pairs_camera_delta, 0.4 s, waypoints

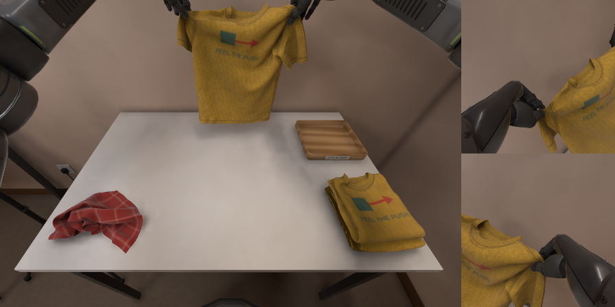R 169 -375 540, -25 27 93, -3 -96 27, 0, tips 16 42 126, 22 52 126, 5 49 126, -13 47 122, -27 49 109. L -124 -385 528, 29 28 91, -24 95 -22, 0, tips 16 -41 124, 22 -53 126, 4 -46 125, -12 -47 121, -28 -49 110. Base. Head 0 42. Camera 1346, 0 -69 -72

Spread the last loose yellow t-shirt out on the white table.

R: position x=+5 y=-19 z=+0 rotation rx=+1.9 ry=+4.7 rz=+0.7 thumb thumb_x=+5 thumb_y=+45 thumb_z=-26 index index_x=-4 index_y=-27 index_z=-14 middle middle_x=+0 middle_y=-14 middle_z=-8 ring ring_x=+0 ring_y=+0 ring_z=+0 little little_x=+0 little_y=+0 little_z=+0 | L: position x=+1 y=-7 z=+12 rotation rx=+0.3 ry=-2.1 rz=-3.1 grip=+1 thumb thumb_x=+6 thumb_y=-39 thumb_z=-24 index index_x=-4 index_y=+27 index_z=-14 middle middle_x=+1 middle_y=+10 middle_z=-7 ring ring_x=+0 ring_y=-1 ring_z=+0 little little_x=+0 little_y=+0 little_z=+0 | base forward=+0 left=+0 turn_left=+0.0 | head pan=-0.2 tilt=+0.0
